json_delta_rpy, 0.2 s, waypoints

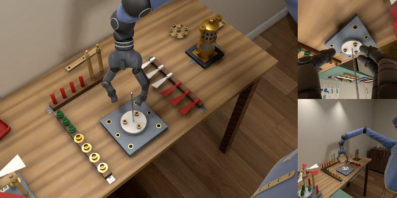R 682 38 954, -33 36 -87, -81 -58 7, 64, tips 0 -44 176, 15 42 178, -15 42 178. Base. Camera 193 506 1972, 35 -42 -84, -77 -64 0

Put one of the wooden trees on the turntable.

{"arm": {"position": {"x": 64.9, "y": 68.5, "z": 6.8}, "rotation": {"roll": -8.4, "pitch": -6.4, "yaw": 20.8}, "grip": 0.32, "thumb": {"thumb_x": 0.0, "thumb_y": 9.0, "thumb_z": 0.0}, "index": {"index_x": 0.0, "index_y": -9.5, "index_z": 0.1}, "middle": {"middle_x": 0.0, "middle_y": -9.5, "middle_z": 0.1}}, "base": {"forward": 0.0, "left": -0.1, "turn_left": -0.1}}
